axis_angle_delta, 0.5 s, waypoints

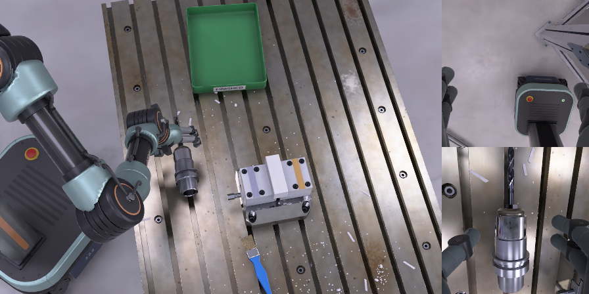R 281 -427 91, 29 -9 -95, 74 -61 28, 79, tips 0 -49 145, 12 48 147, -12 48 147. L 545 238 142, 0 0 -100, 0 -100 0, 126, tips 0 75 145, 12 -74 147, -12 -74 147. Camera -219 -893 1630, 33 22 -92, 56 -83 0

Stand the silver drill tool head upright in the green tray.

right position: -1.9 -3.8 2.0; rotation: -0.27 0.92 -0.27 29.4; gripper: 8.0; thumb: 0.0 0.0 0.0; index: 0.0 0.0 0.0; middle: 0.0 0.0 0.0
left position: 0.0 0.0 0.0; rotation: -0.18 0.20 -0.96 0.1
